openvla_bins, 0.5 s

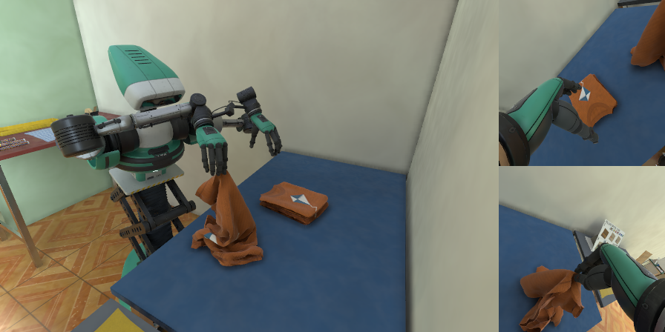R -83 13 755, 11 97 20, 45 13 -88, 0, tips 16 38 125, 22 51 126, 4 48 126, -12 47 122, -27 49 109. L 51 -68 1020, -1 91 41, -71 -29 64, 96, tips 15 12 123, 21 -106 124, 4 -106 125, -12 -107 122, -28 -104 102. Base. Camera 585, 1 -91 -41

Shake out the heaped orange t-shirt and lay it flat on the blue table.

129 128 128 127 127 127 0 128 128 128 128 128 128 128 128 128 128 128 128 128 128 128 128 128 128 128 128 128 255 128 128 128 128 128 128 128 128 128 128 128 128 128 128 128 128 128 128
